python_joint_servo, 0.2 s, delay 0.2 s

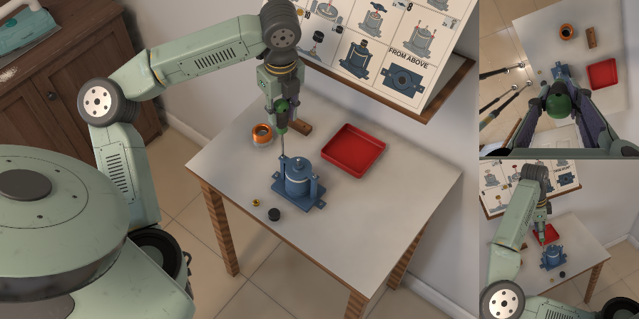R joints -63 120 68 96 58 106 -115, 661 50 275, 1 3 -100, 95 -31 0, 31. Torso joints 597. Base. Camera 140 -396 1064, 38 45 -81, 66 -74 -10
arm.servo_j([-1.104, 2.095, 1.189, 1.683, 1.012, 1.854, -2.012])
arm.gripper.move(0.031)
torso.move(0.597)
base.move(0.000, 0.000, 0.000)

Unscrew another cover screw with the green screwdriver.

arm.servo_j([-1.113, 2.124, 1.218, 1.676, 0.976, 1.832, -2.738])
arm.gripper.move(0.001)
